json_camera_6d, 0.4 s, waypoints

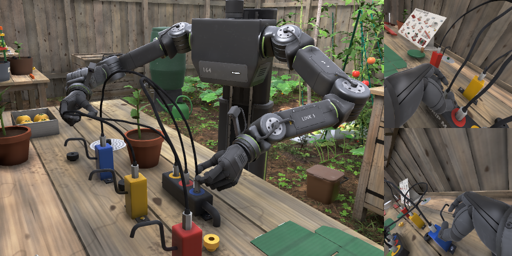R -273 -23 860, 68 60 -43, -65 23 -72, 14, tips 14 21 91, 14 59 91, 5 37 62, -8 34 55, -18 33 50. L 7 102 702, -89 43 16, 2 -31 95, 10, tips 15 -23 91, 14 -56 92, 6 -36 61, -8 -34 54, -18 -33 49. Base. Camera 391, 2 -95 -31
{"right": {"position": [-0.273, -0.023, 0.860], "rotation": [0.334, -0.770, -0.544, -0.655, 0.226, -0.722], "gripper": 0.014, "thumb": [0.014, 0.021, 0.091], "index": [0.014, 0.059, 0.091], "middle": [0.005, 0.037, 0.062], "ring": [-0.008, 0.034, 0.055], "little": [-0.018, 0.033, 0.050]}, "left": {"position": [0.007, 0.102, 0.702], "rotation": [-0.461, -0.847, -0.265, 0.018, -0.308, 0.951], "gripper": 0.010, "thumb": [0.015, -0.023, 0.091], "index": [0.014, -0.056, 0.092], "middle": [0.006, -0.036, 0.061], "ring": [-0.008, -0.034, 0.054], "little": [-0.018, -0.033, 0.049]}, "base": [0.000, 0.000, 0.000]}

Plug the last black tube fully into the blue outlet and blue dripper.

{"right": {"position": [-0.273, -0.023, 0.860], "rotation": [0.334, -0.770, -0.544, -0.655, 0.226, -0.722], "gripper": 0.014, "thumb": [0.014, 0.021, 0.091], "index": [0.014, 0.058, 0.091], "middle": [0.005, 0.036, 0.062], "ring": [-0.008, 0.034, 0.055], "little": [-0.018, 0.033, 0.049]}, "left": {"position": [0.004, 0.102, 0.702], "rotation": [-0.461, -0.845, -0.270, 0.009, -0.309, 0.951], "gripper": 0.002, "thumb": [0.015, -0.028, 0.091], "index": [0.015, -0.047, 0.092], "middle": [0.006, -0.037, 0.062], "ring": [-0.009, -0.034, 0.055], "little": [-0.018, -0.033, 0.050]}, "base": [0.000, 0.000, 0.000]}
